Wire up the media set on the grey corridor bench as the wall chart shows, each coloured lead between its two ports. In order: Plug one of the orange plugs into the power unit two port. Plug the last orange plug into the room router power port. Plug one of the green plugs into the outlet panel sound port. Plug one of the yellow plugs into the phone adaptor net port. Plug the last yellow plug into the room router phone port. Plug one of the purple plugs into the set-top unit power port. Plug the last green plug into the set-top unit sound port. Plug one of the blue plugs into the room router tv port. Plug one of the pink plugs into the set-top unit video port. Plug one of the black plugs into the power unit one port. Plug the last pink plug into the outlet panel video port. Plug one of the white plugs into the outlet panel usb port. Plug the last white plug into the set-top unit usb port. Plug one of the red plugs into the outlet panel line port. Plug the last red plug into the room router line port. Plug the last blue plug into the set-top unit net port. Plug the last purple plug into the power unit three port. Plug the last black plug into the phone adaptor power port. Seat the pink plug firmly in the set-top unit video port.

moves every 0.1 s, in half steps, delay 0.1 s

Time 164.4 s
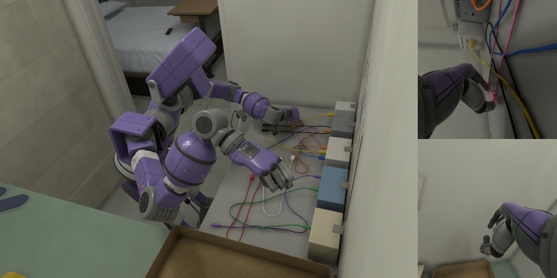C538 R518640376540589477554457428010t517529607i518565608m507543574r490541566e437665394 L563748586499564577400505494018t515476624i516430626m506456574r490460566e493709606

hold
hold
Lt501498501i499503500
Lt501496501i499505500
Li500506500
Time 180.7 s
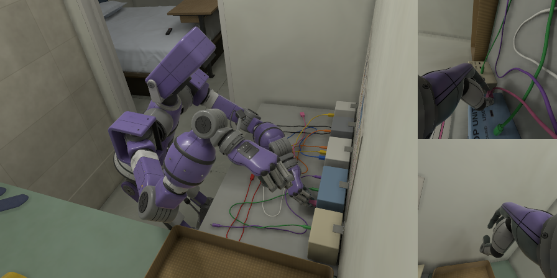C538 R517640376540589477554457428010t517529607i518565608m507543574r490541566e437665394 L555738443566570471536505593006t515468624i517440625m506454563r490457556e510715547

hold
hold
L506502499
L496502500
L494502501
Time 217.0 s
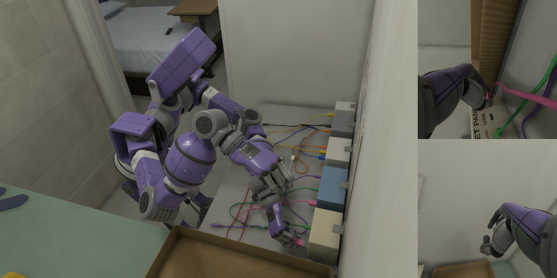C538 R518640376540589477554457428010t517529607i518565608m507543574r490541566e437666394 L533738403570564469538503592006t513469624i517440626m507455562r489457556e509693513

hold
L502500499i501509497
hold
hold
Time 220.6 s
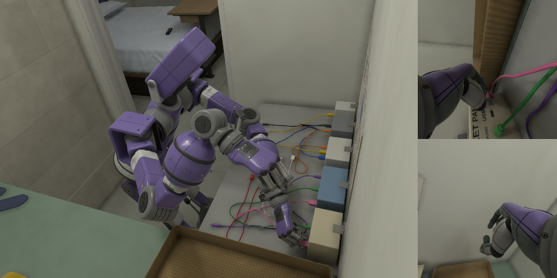C538 R517640376540589477554457428010t517529607i518565608m507543574r490541566e437666394 L538738401566567466540507591006t514468624i516441625m507455563r489457556e508690510

L496504502
L494504501
L494502502
L498500501
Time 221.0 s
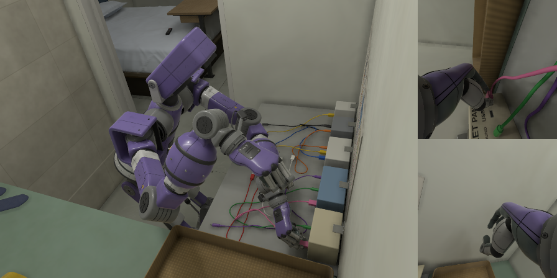C538 R518640376540589477554457428010t517529607i518565608m507543574r490541566e437666394 L538739402566567467539506592006t512468624i516441625m507455563r489457556e508691511

Lt504471488i505528486
L501500497t502490498i502510497
Lt501501500i500499500
Lt500501500
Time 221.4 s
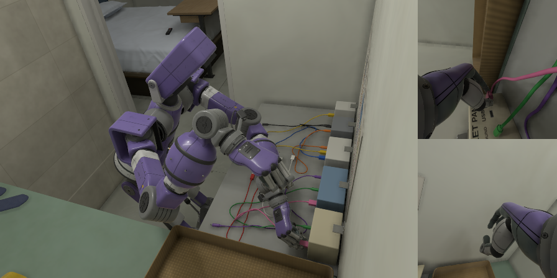C538 R518640376540589477554457428010t517529607i518565608m507543574r490541566e437666394 L538738401566567467539506592008t513470624i517440625m507455563r489457556e508691511

Lt500501500i499498500
Lt500501500i499498500
Lt501504500i500495500m500500502r500501501
Lt502503500i500495500m500499504r500501505
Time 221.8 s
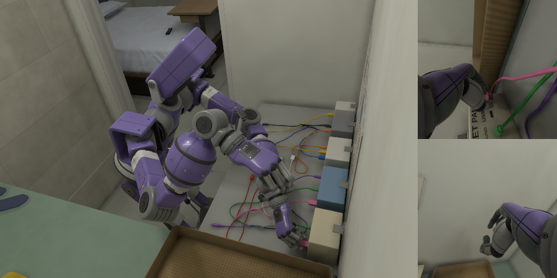C538 R518640376540589477554457428010t517529607i518565608m507543574r490541566e437666394 L538739401566567467539506592012t512473624i516437625m507455563r489457556e508691511

Lt502502500m500500505
Lt501499500i499499500m499501507r501501505
Lt501499500m499502506r501501505
Lm500500503
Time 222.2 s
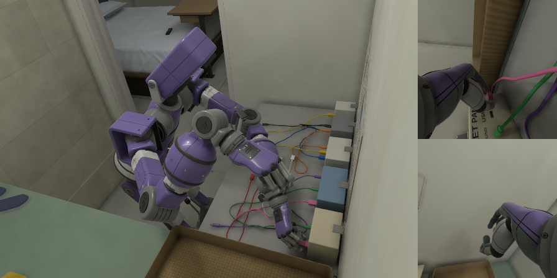C538 R518640376540589477554457428010t517529607i518565608m507543574r490541566e437666394 L538739401566567467540506592014t514474624i515433625m506456571r490458562e508691511

Lm500500502r500501503
Lm500500502r500501502
Lm500500502
L498496501m500500502
L492476506
L481454512501498502500
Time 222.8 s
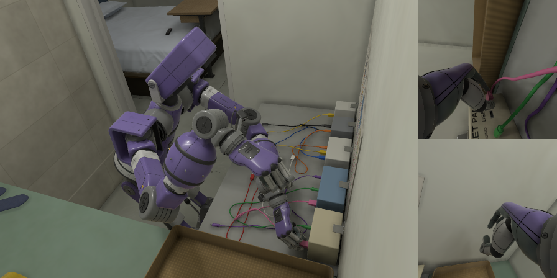C538 R518640376540589477554457428010t517529607i518565608m507543574r490541566e437666394 L538738401566567467539506592014t515474624i515433625m506456574r490460566e509690512

L464444528501490502500
L454448546501480502500
L468464572501472502500
L486480595501466502500t500501500i500498500
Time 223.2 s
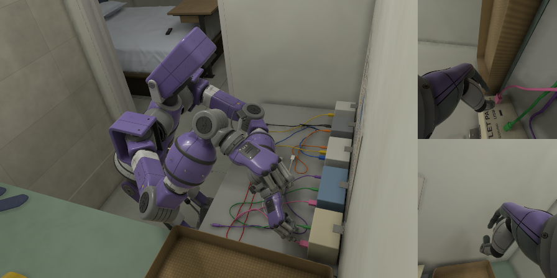C538 R518640376540589477554457428010t517529607i518565608m507543574r490541566e437666394 L530727409568568473531507595014t515474624i515433625m506456574r490460566e514690520

L498494607501464502500
L502498608501466502500
L504502607503466501500e517514560
L507502608503466501500e516510558
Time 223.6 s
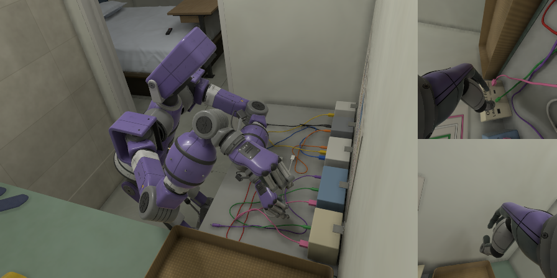C538 R518640376540589477554457428010t517529607i518565608m507543574r490541566e437666394 L530726431572569489508507599016t515475624i515432625m506456574r490460566e518695533

L509502607503466501500e511512556
L510504609502464504500e506518556
L510504605502466504500e506512554
L511506606502466504500e505510557
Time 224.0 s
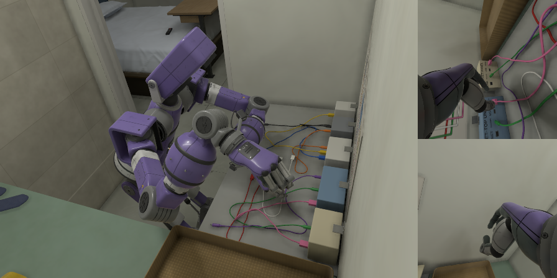C538 R518640376540589477554457428010t517529607i518565608m507543574r490541566e437666394 L531726454571570507484507598016t515475624i515432625m506456574r490460566e520698546

L511506606503466501500e502510556
L511508608503464501500e498510557
L511510608501464502500e496510558
L511512608502464504500e494510561
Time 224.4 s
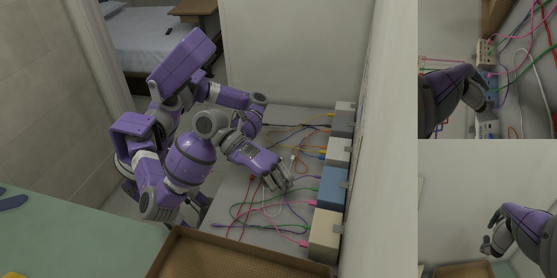C538 R518640376540589477554457428010t517529607i518565608m507543574r490541566e437665394 L533727476566571523461507592016t515475624i515432625m506456574r490460566e520700558

L511518608502464504500e491512565
L510524605501466502500e488510564
L509536598501466502500e483514562
L510546585501468502500e479516552
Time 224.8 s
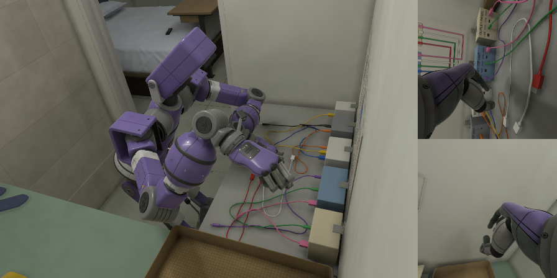C538 R518640376540589477554457428010t517529607i518565608m507543574r490541566e437666394 L535731498558573537440506580016t515475624i515432625m506456574r490460566e517702572

L508552570501472502500e479518542
L507550551501478502500e482516529
L503530527500488500500
hold
